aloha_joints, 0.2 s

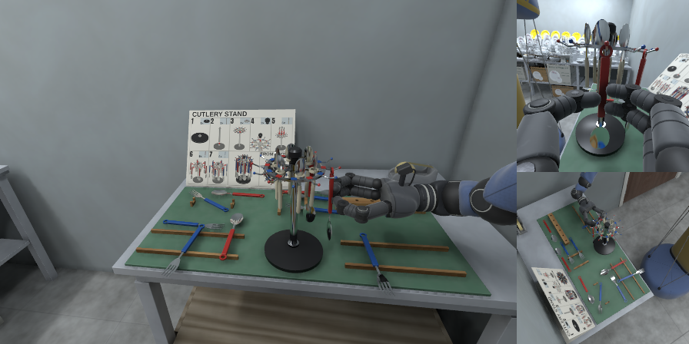R joints 55 65 -109 78 23 78 150, 606 -394 176, -5 100 -2, 100 5 1, 6, tips 0 -15 158, 15 14 161, -15 14 161. Torso joints 895. Base. Camera 76 -320 504, 88 16 -44, 15 -99 -5
[0.954, 1.129, -1.898, 1.362, 0.409, 1.354, 2.615, 0.04, 0.000, -0.015, 0.158, 0.015, 0.014, 0.161, -0.015, 0.014, 0.161, 0.895, 0.000, 0.000, 0.000]

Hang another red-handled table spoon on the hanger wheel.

[0.951, 1.129, -1.894, 1.362, 0.411, 1.353, 2.616, 0.07, 0.000, -0.018, 0.158, 0.015, 0.017, 0.161, -0.015, 0.017, 0.161, 0.895, 0.000, 0.000, 0.000]
